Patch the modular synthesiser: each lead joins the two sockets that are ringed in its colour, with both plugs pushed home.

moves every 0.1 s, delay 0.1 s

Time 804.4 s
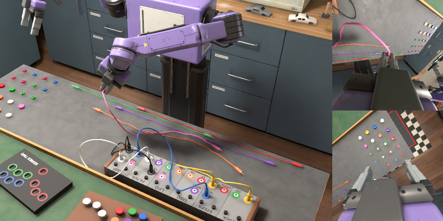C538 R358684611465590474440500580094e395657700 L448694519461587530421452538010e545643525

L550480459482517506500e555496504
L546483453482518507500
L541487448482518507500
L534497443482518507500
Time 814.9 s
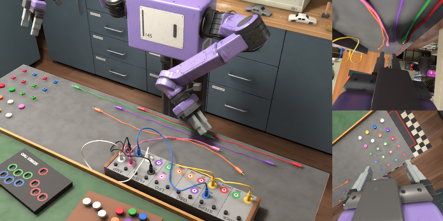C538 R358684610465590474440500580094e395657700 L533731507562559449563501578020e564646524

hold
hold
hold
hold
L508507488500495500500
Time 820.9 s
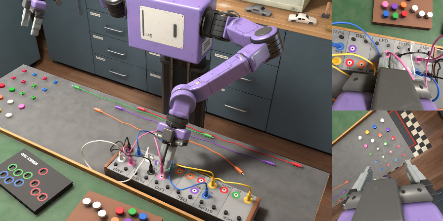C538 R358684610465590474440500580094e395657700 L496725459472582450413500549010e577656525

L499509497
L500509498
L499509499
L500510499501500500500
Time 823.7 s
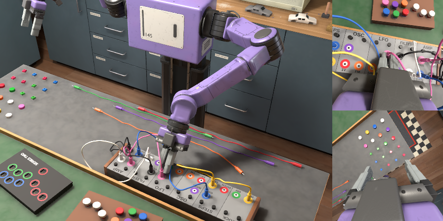C538 R358684610465590474440500580094e395657700 L495730458470579447413499549010e577657524

L499500499500500500510
hold
hold
hold
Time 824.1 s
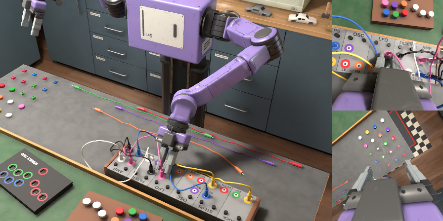C538 R358684610465590474440500580094e395657700 L495729459470579447413499549020e577657524

L500501498501499500500
L502495503506495501500
L504486510513491503500
L505475522518487505500
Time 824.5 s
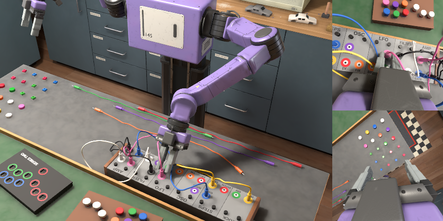C538 R358684610465590474440500580094e395657700 L496728459470580448412498547020e577657525

L505467531521486506500e526487515
L502464539521485506500e526486516
L497465544521485506500e522484516
L490469547521485506500e516482514
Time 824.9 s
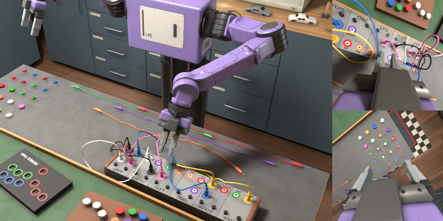C538 R358684610465590474440500580094e395657700 L497718469472588462406483531020e581653527

L484474549522485506500
L478480551522485506500
L474485550522485506500
L471490550522485506500
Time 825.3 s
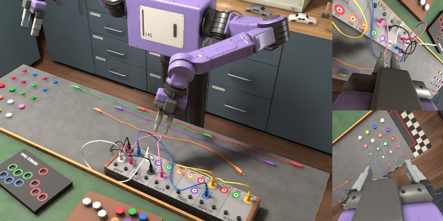C538 R358684610465590474440500580094e395657700 L492709486470593478405471509020e582648530

L468493549522484506500e496488504
L466497548522484506500
L463500546522485507500
L462502545522485507500
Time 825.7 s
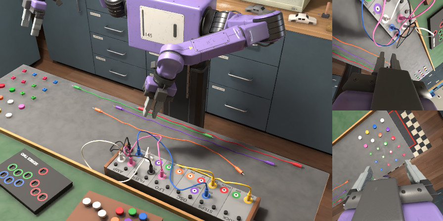C538 R358684610465590474440500580094e395657700 L482706502466594495407465485020e578644529

L461504543522485507500e490494499
L461506543521485506500e489496498
L461508542521485506500
L461510542521485507500
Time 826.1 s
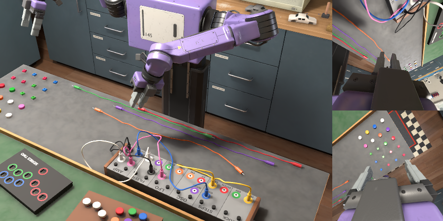C538 R358684610465590474440500580094e395657700 L470707516459590510414465462020e571642528

L461512541521485507500
L461515540521485507500e487503496
L462518539521485507500
L463522537522485507500
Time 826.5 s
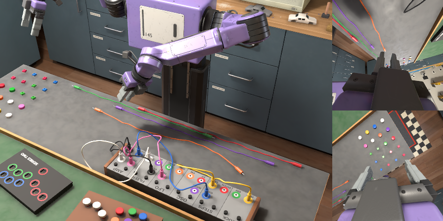C538 R358684610465590474440500580094e395657700 L458710530450584522425470441020e564643526

L464527535522485507500
L467533531521485507500
L470538527521484507500
L475541521521484507500e490530491
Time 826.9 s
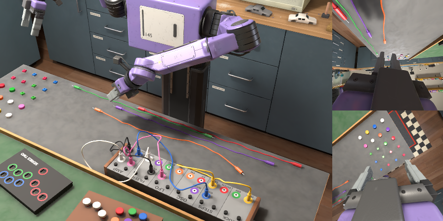C538 R358684610465590474440500580094e395657700 L447719541440573532438482424020e557649523

L481541514520485507500
L487537507518487506500
L491529502514489505500
L495520499509493503500
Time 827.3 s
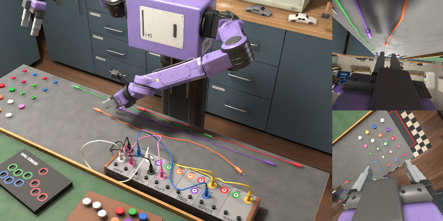C538 R358684610465590474440500580094e395657700 L441731547429561536452496412020e553662519

hold
hold
hold
L499502498
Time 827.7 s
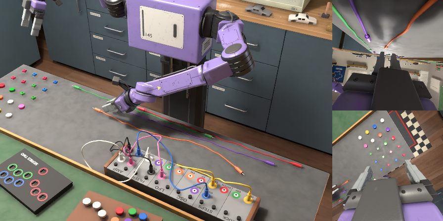C538 R358684610465590474440500580094e395657700 L440734547427558536456500410020e554668518

hold
L491504504500503500500
L478508513500507501500
L469513518500509501500
L469517517
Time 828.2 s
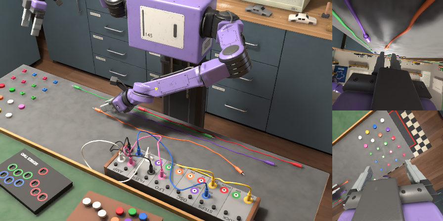C538 R358684610465590474440500580094e395657700 L437735549428557539453500412020e552669518

L477518512
L487517506
L494514502
hold
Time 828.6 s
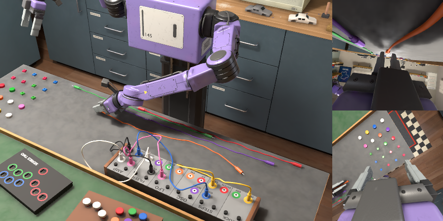C538 R358685610465590474440500580094e395657700 L430740553429557542449500414020e543674519

L498506498
hold
L498502498500500500480
hold
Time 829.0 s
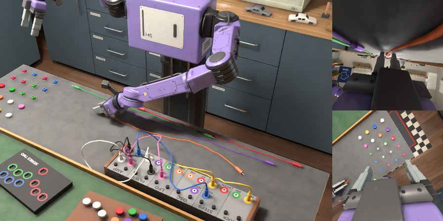C538 R358684610465590474440500580094e395657700 L430741553429557542449500414020e542676519

hold
hold
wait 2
L499493499494504498500e499477500
L501482498489508497500e496459502
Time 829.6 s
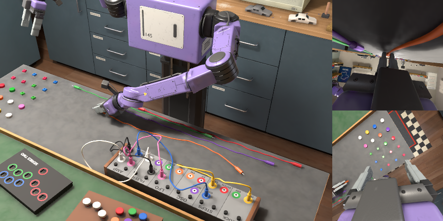C538 R358684610465590474440500580094e395657700 L429741553429557542449500414010e542676519

L505467495484512496500e498443504
L511458491482513495500
L520452485482514495500
L528452479482513495500
